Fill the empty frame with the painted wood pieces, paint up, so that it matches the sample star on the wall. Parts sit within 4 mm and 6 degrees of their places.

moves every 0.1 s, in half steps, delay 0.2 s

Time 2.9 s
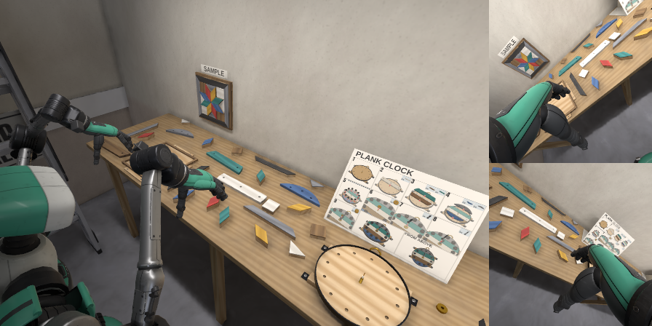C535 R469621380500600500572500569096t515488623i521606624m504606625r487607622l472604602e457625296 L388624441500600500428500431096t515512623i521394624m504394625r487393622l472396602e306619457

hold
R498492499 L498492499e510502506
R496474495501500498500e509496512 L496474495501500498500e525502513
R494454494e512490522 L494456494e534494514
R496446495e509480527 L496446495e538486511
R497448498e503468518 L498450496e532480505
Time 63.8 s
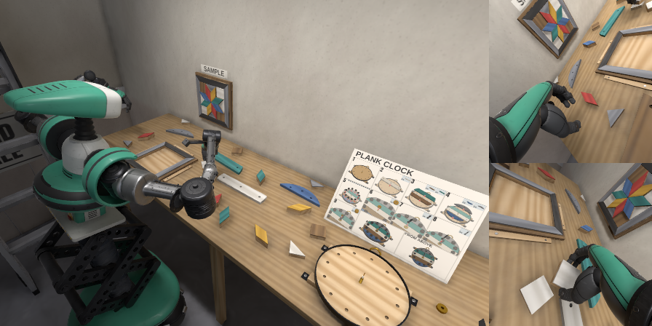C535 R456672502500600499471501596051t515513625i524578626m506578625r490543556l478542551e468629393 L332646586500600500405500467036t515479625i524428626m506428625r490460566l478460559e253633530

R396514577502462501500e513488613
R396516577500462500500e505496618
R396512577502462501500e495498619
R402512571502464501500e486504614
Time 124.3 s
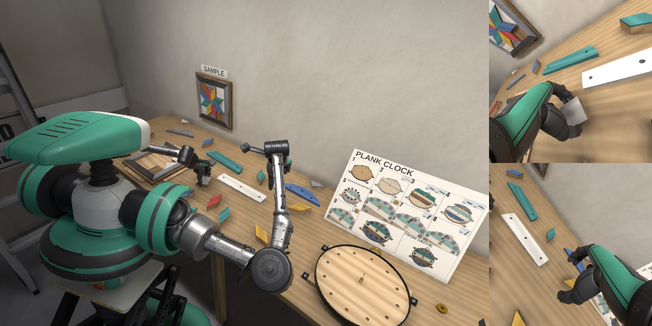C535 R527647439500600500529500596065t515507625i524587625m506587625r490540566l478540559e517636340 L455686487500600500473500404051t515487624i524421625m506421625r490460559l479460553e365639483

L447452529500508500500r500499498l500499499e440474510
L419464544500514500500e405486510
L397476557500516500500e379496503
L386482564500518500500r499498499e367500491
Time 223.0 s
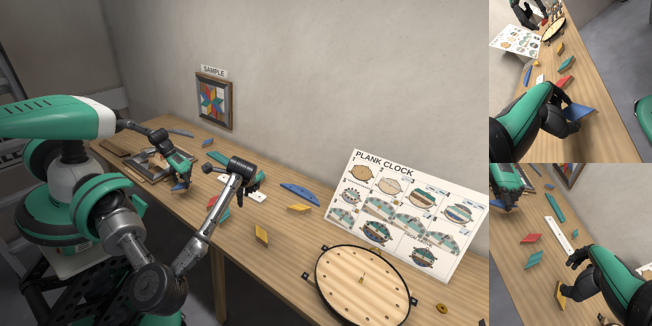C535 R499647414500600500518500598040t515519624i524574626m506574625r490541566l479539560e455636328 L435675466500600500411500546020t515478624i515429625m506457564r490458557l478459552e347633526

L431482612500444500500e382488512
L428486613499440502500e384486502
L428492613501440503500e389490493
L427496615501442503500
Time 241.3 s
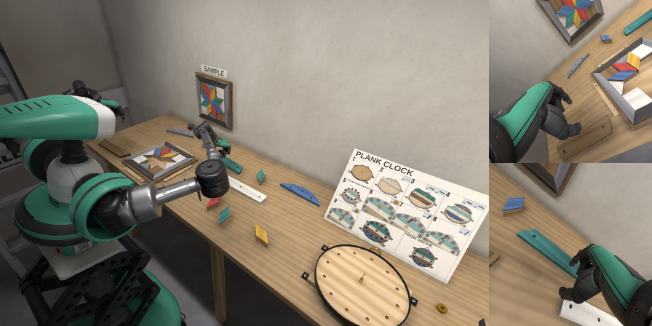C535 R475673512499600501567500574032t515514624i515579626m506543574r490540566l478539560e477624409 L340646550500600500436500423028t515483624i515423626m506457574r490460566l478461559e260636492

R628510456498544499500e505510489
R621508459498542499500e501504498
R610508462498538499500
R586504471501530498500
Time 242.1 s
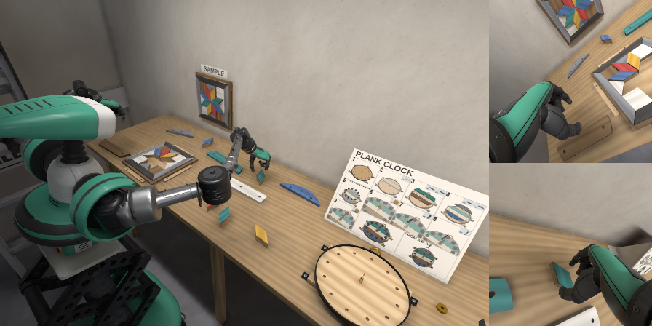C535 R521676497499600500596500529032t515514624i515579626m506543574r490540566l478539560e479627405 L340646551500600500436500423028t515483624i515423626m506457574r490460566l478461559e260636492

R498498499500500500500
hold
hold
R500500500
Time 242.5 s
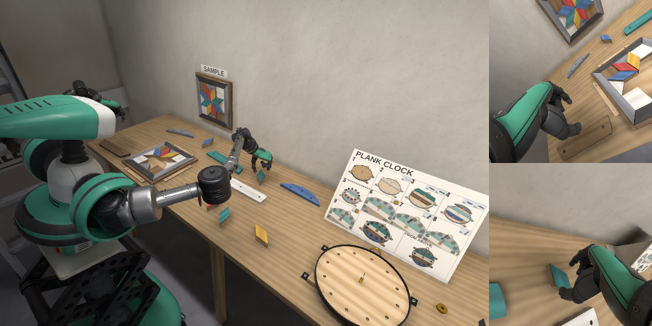C535 R522676497500600500596500528032t515514624i515579626m506543574r490540566l478539560e479627405 L340646551500600500436500423028t515483624i515423626m506457574r490460566l478461559e260636492

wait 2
R499502502
R497508501
R497516501
R497524501
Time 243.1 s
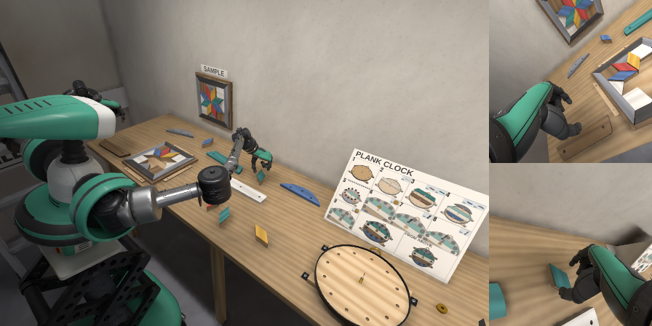C535 R522676497500600500596500528032t515514624i515579626m506543574r490540566l478539560e479627406 L340646551500600500436500423028t515483624i515423626m506457574r490460566l478461559e260636492

R497528501
R497530501t500501500i500499500
R498522499t500505500i500495500
R498516499
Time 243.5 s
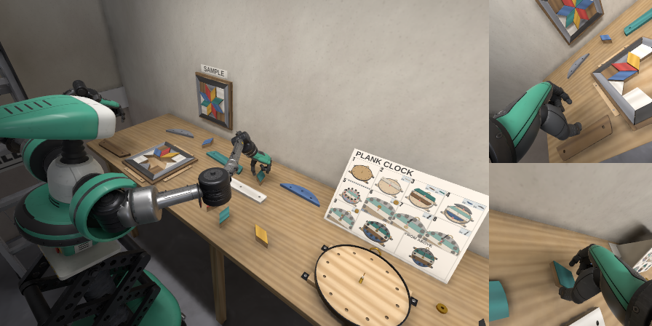C535 R521682497500600500596500528032t515514624i515579626m506543574r490540566l478539560e479629406 L340646551500600500436500423028t515483624i515423626m506457574r490460566l478461559e260636492

R500508500502500501500t500505500i500494500
Rt500504500i500494500
Rt500504500i500494500
Rt500499500i500498500
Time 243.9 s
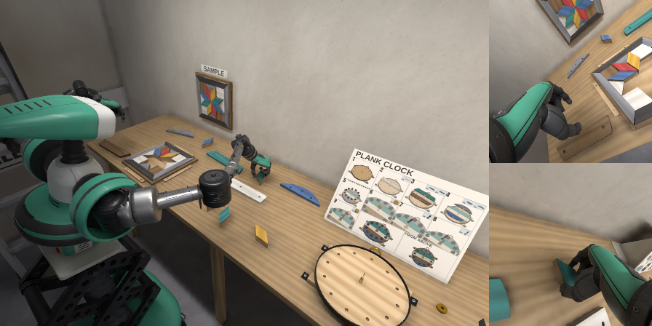C535 R521685497499600500596500528024t515520624i515573626m506543574r490540566l478539560e479630406 L340646551500600500436500423028t515483624i515423626m506457574r490460566l478461559e260636492

Rt500504499i500495499m500500499l500500499
Rt501509498i501491498m500500497r500501498l501500497
Rt501513498i501489497r500500497
Rm500500497r500500497l501501497
Rt500513498i501488497m500500497r500500497l501500497
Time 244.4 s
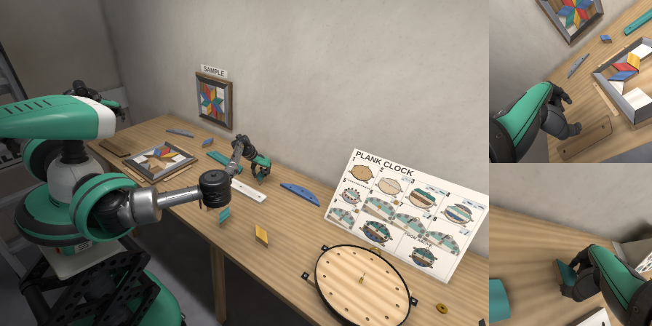C535 R521685497499600500596500528021t515520624i515570626m507543573r490540565l479539559e479630406 L340646551500600500436500423028t515483624i515423626m506457574r490460566l478461559e260636492

Rm500500497r500500497l500500498
Rm500500497r500500497l500500498
R501492498
R500484500t501512498m500500497r500501497l500501498
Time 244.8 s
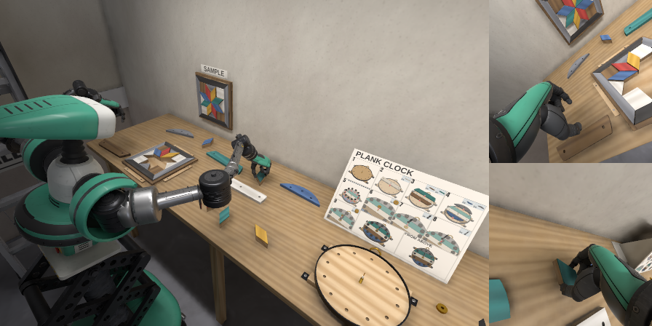C535 R521685497499600501596500528021t515521624i515570625m507543569r490540561l479539555e479630406 L340646551500600500436500423028t515483624i515423626m506457574r490460566l478461559e260636492

R496468500500498500500
R490454501m500500497l500501498e498476499
R472450507500492500500m500501498r499501499
R448454515500486500500
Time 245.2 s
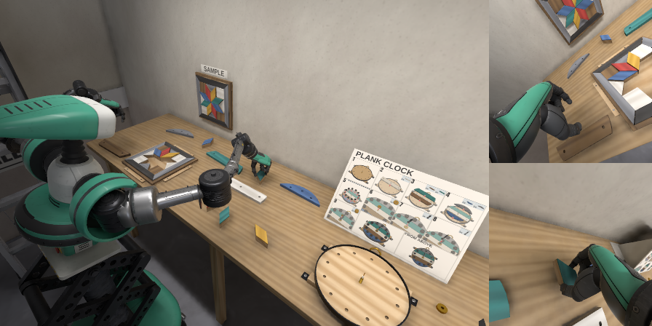C535 R521681497499600501596500528021t515521624i514570625m507543566r490541558l479540553e479629405 L340646551500600500436500423028t515483624i515423626m506457574r490460566l478461559e260636492

R419468521498478499500
R396478528500470500500m500501499r500501499l500501499
R380488532499466502500e498488503
R374490533499466502500e495488511
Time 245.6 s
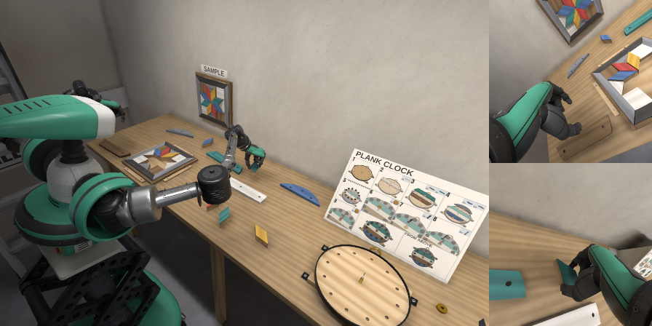C535 R511672500500600500593500537021t515521624i514570625m507544564r490541557l478541551e479625404 L340646550500600500436500423028t515483624i515423626m506457574r490460566l478461559e260636492

R371490534499464502500e493488519
R371490534500464500500e491490523
R372490532500464500500e488492530
R372490532501464503500e485490536
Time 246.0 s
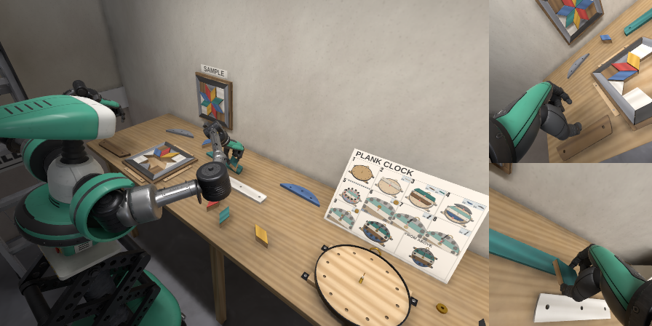C535 R485670506500600500581500559022t515521624i514570625m507545563r490542556l478542551e478623406 L340646551500600500436500423028t515483624i515423626m506457574r490460566l478461559e260636492

R374492533501464503500
R373494535500464500500
R371502534500464500500
R371504534501464503500e472500553
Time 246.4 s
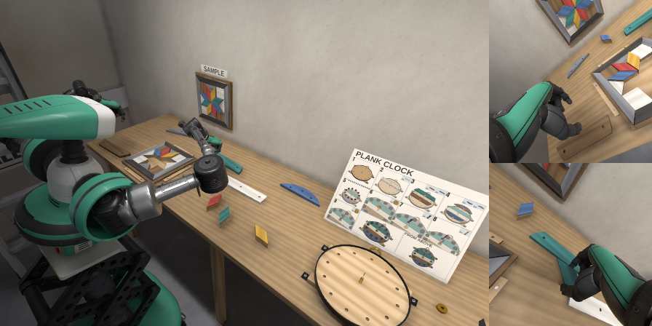C535 R458668513500600500563500578022t515521624i514570625m507545563r490542556l478542551e475621413 L340646551500600500436500423028t515483624i515423626m506457574r490460566l478461559e260636492

R374506533501466503500e467496555
R374508533500466500500e463502557
R374508533500464500500e456504560
R372512532500464500500e453508558
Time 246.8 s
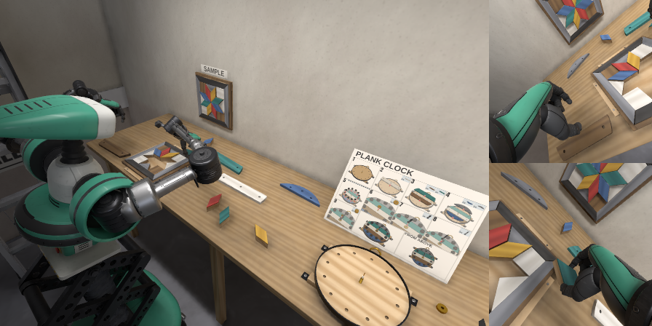C535 R432669519500600500541500591022t515521624i514570625m507545563r490542556l478542551e469621424 L340646551500600500436500423028t515483624i515423626m506457574r490460566l478461559e260636492

R374510533502464501500e446506558
R372510532502464501500e438506558
R381508530502466501500
R392508527502470501500t500512498r500501500
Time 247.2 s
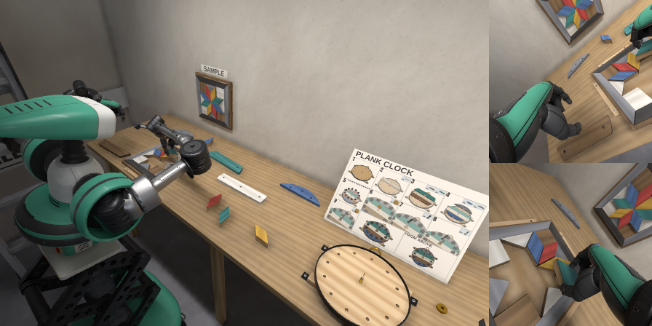C535 R405672526500600499516500599022t515521624i514570625m507545563r490542556l478542551e458622437 L340646551500600500436500423028t515483624i515423626m506457574r490460566l478461559e260636492

R416506521502478501500
R445504513502484501500
R472500507
R491500504
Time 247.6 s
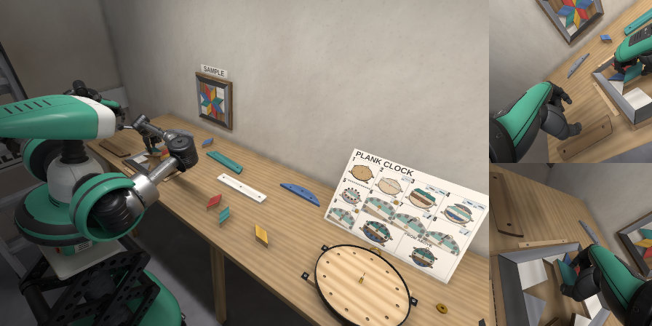C535 R383674532500600500495500600022t515521624i514570625m507545563r490543556l478542551e446624447 L339646551500600500436500423028t515483624i515423626m506457574r490460566l478461559e260636492

hold
hold
hold
R503502495
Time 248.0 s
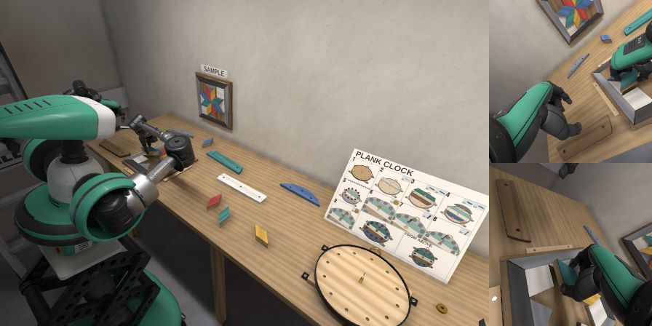C535 R379674533500600500492500600022t514521624i514570625m507545563r490543556l478542551e444625449 L340646551500600500436500423028t515483624i515423626m506457574r490460566l478461559e260636492

R504504493
R503506495
R504508498
R501512498
R500514500
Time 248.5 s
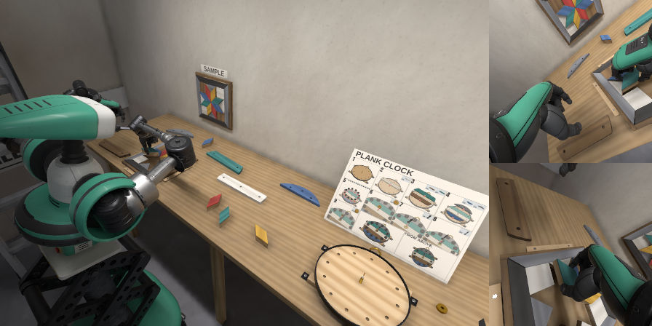C535 R379675532500600501492499600022t514521624i514570625m507545563r490543556l478542551e444625448 L340646551500600500436500423028t515483624i515423626m506457574r490460566l478461559e260636492

R500510500
R502506501
R502504501
R502504501
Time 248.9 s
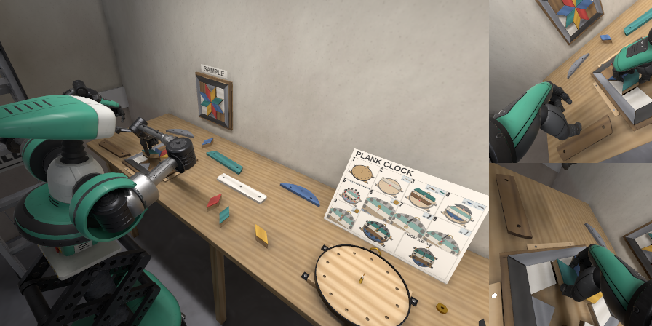C535 R379677532500600500492500600022t514521624i514570625m507545563r490543556l478542551e445627448 L340646551500600500436500423028t515483624i515423626m506457574r490460566l478461559e260636492

R500510500
R500514500
R494516501e498522503
R492514502e495526504
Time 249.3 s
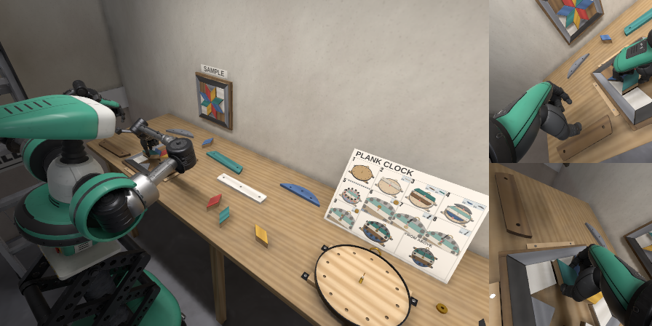C535 R380679532500600500492500600022t514521624i514570625m507545563r490543556l478542551e445627448 L340646551500600500436500423028t515483624i515423626m506457574r490460566l478461559e260636492

R493508503
R497502501
hold
hold
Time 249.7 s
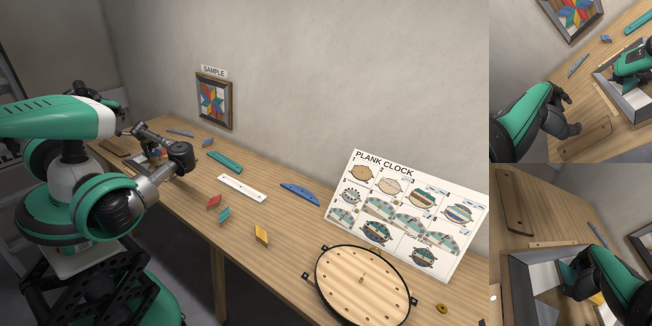C535 R379681533500600500492500600022t514521624i514570625m507545563r490543556l478542551e444631449 L340646551500600500436500423028t515483624i515423626m506457574r490460566l478461559e260636492

R500500500t500509498i502491498
R500502500t500503500i501497500
Rt500499500i500501500
Rt500499500i499501500
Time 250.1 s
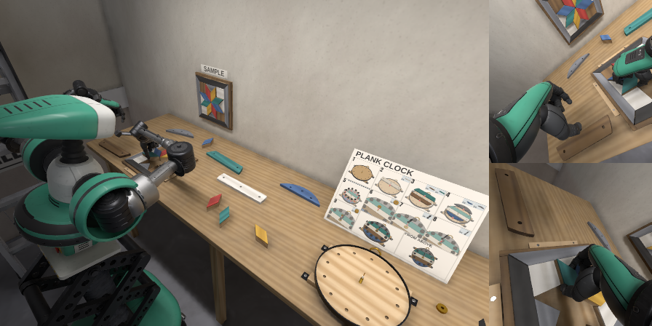C535 R379682533500600500492500600022t514521624i515570625m507545563r490543556l478542551e444631449 L340646551500600500436500423028t515483624i515423626m506457574r490460566l478461559e260636492

Rt500499500i499502500
Rt500498500i500503500
Rt500496500i500506500m500499502r500499501l500499501
Rt501497500i501507500m500499505r500498504
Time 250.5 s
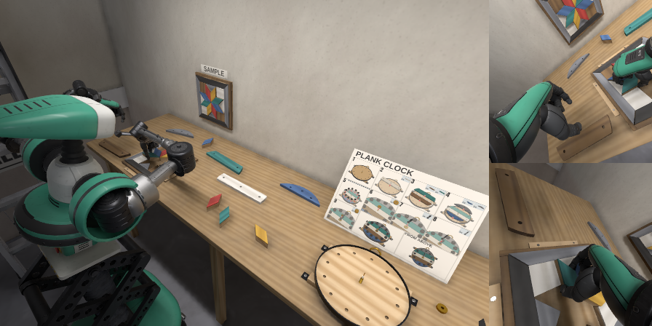C535 R379682533500600501492499600025t514519625i514572625m507545563r490543556l478542551e444631449 L340646551500600500436500423028t515483624i515423626m506457574r490460566l478461559e260636492

Rt501499500i501506500m500500506l500499504
R501496498m500500506r500499507l501497505
R502488497m500500505l501499506
R511480490500496500500i500499500m500499505r500500504
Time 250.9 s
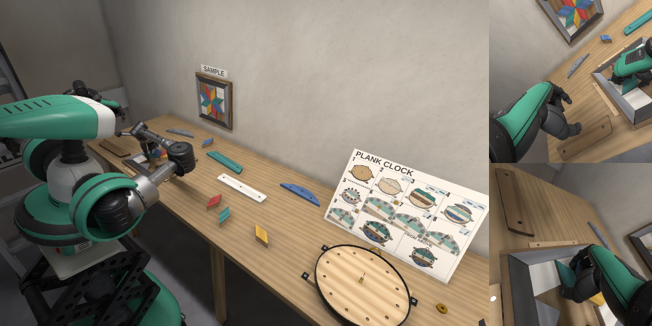C535 R379682533500600500492499600031t515516625i515579625m507544568r490541560l478540553e444631449 L340646551500600500436500423028t515483624i515423626m506457574r490460566l478461559e260636492

R526474476500494500500r500500502l500500503
R548472457500490500500
R569478434500486500500
R584484418497482501500t500499500e591496420
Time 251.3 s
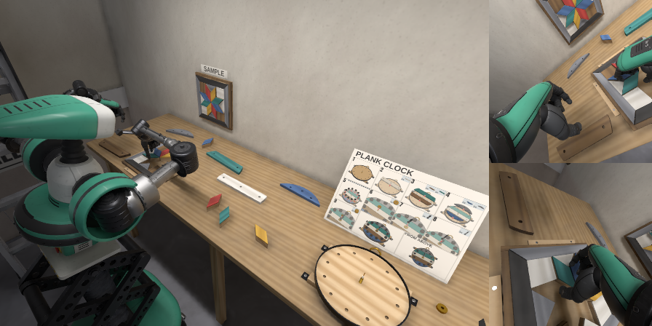C535 R382678529500600501489499599030t515516625i515579625m507543574r490540565l478539559e447630447 L339646551500600500436500423028t515483624i515423626m506457574r490460566l478461559e260636492

R590488410497480501500e591498406
R594490408497478501500e584502394
R594492408497478501500
R594490408498478499500t500499500i500501500
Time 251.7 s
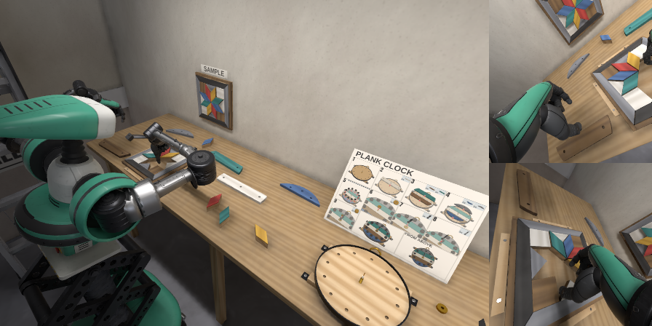C535 R400675513500600501476499597031t515515625i515578625m507543574r490540566l478539559e465629431 L340646551500600500436500423028t515483624i515423626m506457574r490460566l478461559e260636492

R594490408498480499500
R595492406497480501500t500499500
R595496406497478501500e524508369
R595498406497478501500e511506371
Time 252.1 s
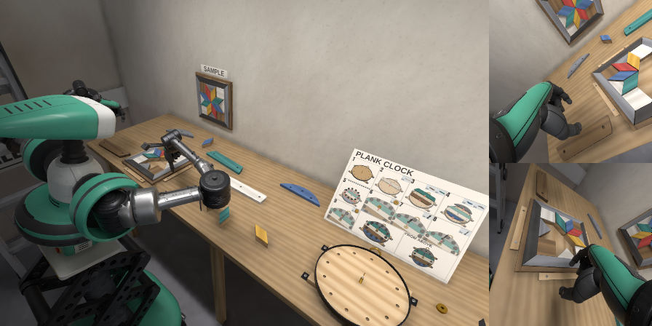C535 R419673494500600501462499593032t515515625i515579625m507543574r490540566l478539559e479632406 L340646551500600500436500423028t515483624i515423626m506457574r490460566l478461559e260636492

R594502408497478501500e499508375
R593506407497478501500
R595506406497478501500
R595510406497480501500
